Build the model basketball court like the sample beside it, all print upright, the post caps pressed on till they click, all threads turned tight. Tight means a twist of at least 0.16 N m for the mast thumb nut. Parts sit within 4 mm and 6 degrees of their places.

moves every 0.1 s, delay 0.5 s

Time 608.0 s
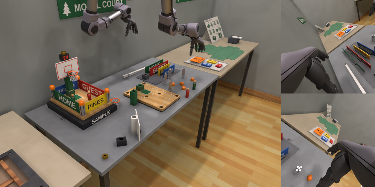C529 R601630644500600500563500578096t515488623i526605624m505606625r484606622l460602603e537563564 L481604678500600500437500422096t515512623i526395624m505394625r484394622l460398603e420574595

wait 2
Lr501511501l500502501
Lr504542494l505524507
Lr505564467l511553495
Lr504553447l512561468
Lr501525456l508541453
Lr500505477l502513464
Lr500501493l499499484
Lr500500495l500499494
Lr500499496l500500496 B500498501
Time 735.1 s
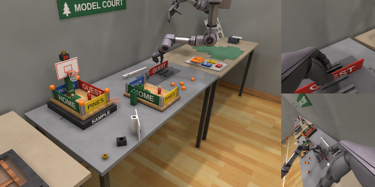C529 R577586764533548419410543489096t515488623i526605624m505606625r484606622l460602603e664572808 L539664681520595524578500437019t515470624i522436625m505436625r489460566l473462559e625603640

L501515500t500495500i500505500m500505500
L501511500
L500506500t500497499i500502499m500501499
Lt501489497i500506498m500505498r500499498l500500498
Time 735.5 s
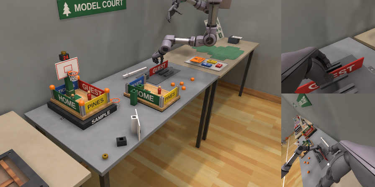C529 R577586764533548419410543489096t515488623i526605624m505606625r484606622l460602603e664572808 L539667681520595524578500437019t515470624i522436625m505436625r489460566l473462559e625603639

Lt500499500i500501500m500501500r500499500l500501500
Lt501494498i500504499m500504499r500500498l500500499
Lt501489496i500506498m500505498r500500497l500500498
Lt503479491i499511496m500510495
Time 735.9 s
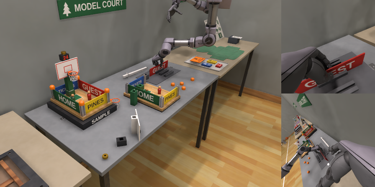C529 R577586764533548419410543489096t515488623i526605624m505606625r484606622l460602603e664572808 L540672681520595524578500437011t515466624i522440625m505440625r489460566l473462559e623603639

Lt502482492r500500497l500500497
L500499500t502483493i499510496r500500497
L500492500i499511496m500509496l500500498
L500483498500499500500r500499497l500500498
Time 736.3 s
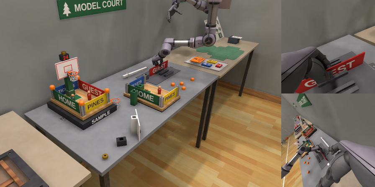C529 R577586764533548419410543489096t515488623i526605624m505606625r484606622l460602603e664572808 L539672681520595524578500437003t515461623i521443624m505443624r489460565l473463559e623603639

L500475491500496500500t503483493r500499497l500499498
L499472482500492499500
L498478470500486499500t503482492i499512495m500509496r500499498l500499498
L497486463500482499500
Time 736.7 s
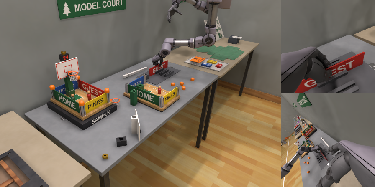C529 R577586764533548419410543489096t515488623i526605624m505606625r484606622l460602603e664572808 L539672681520595524578500437000t515458622i521444624m505444623r489460561l473463555e623603639

L497491459500481499500
L497491458500481498500t502482492r500499499l500499499
L497491459500481498500
L497491459500481499500
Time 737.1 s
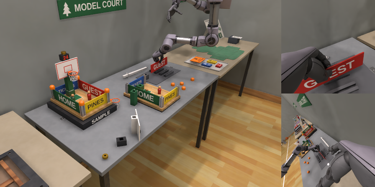C529 R577586764533548419410543489096t515488623i526605624m505606625r484606622l460602603e664572808 L539661675518595526583499444000t515458622i521445625m505445624r488459557l473462553e627603636

L497491459500481499500
L497491459500480499500
L497491460500480499500
L497491459500480499500
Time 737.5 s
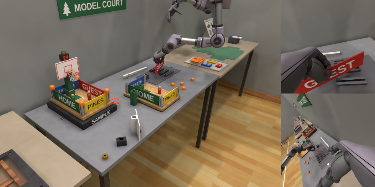C529 R577586764533548419410543489096t515488623i526605624m505606625r484606622l460602603e664572808 L538657658512595530595497469000t515458622i521445624m505445624r488457556l472461552e633601622

L497491459500481499500
L497491459500481499500
L497491459500480499500
L497491460500480499500
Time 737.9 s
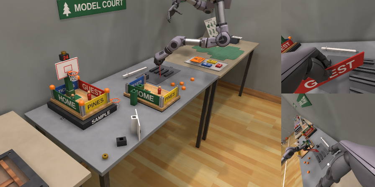C529 R577586764533548419410543489096t515488623i526605624m505606625r484606622l460602603e664572808 L537653641504594533600496498000t515458622i521445624m505445624r488457556l472461551e637596608

L497491459500480498500
L497491460500481498500
L497491460500480499500
L497491459500480499500
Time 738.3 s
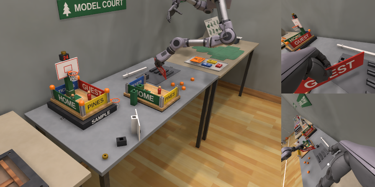C529 R577586764533548419410543489096t515488623i526605624m505606625r484606622l460602603e664572808 L535649623497594533597494525000t515458622i521445624m505445624r488457556l472461551e638588592

L497492460500481499500
L497495464500482499500
L498504476500488499500
L499512489500494499500
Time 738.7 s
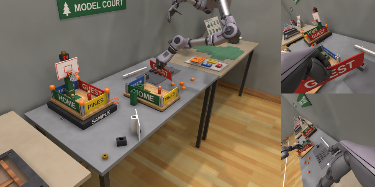C529 R577586764533548419410543489096t515488623i526605624m505606625r484606622l460602603e664572808 L534645606490594531585492551000t515458622i521445624m505445624r488457556l472461551e636578578

L500511498
hold
hold
hold
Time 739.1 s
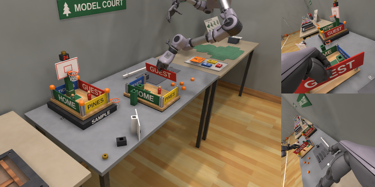C529 R577586764533548419410543489096t515488623i526605624m505606625r484606622l460602603e664572808 L533643590483595528569491572000t515458622i521445624m505445624r488457556l472461551e629565566

hold
L501500500500499501500
L501501500499497502500
L501502500499497502500
